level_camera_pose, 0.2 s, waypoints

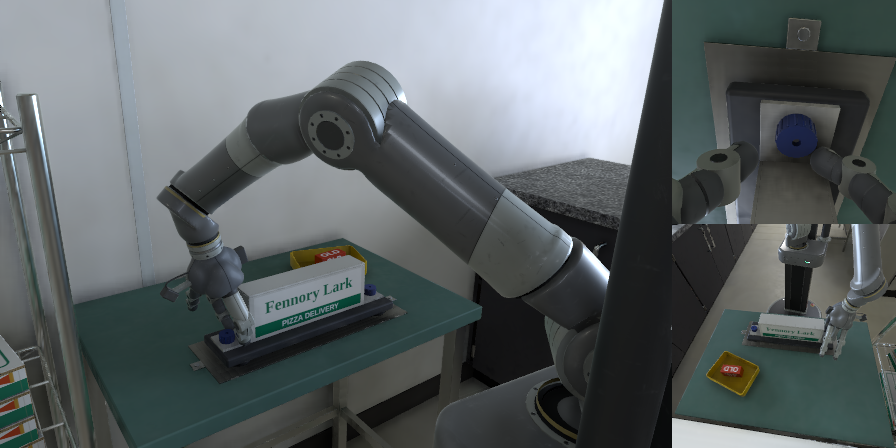R -188 529 902, 20 97 15, -61 0 79, 38, tips 0 -31 176, 30 125 157, 0 30 178, -30 125 157. Camera 591, 0 33 94, 100 -1 0
R453632476520597515439500579038t500500500i500500500m500500500r500500500

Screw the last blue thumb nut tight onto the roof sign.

R449632475517597518428500569036i500501499m500499500r500499500
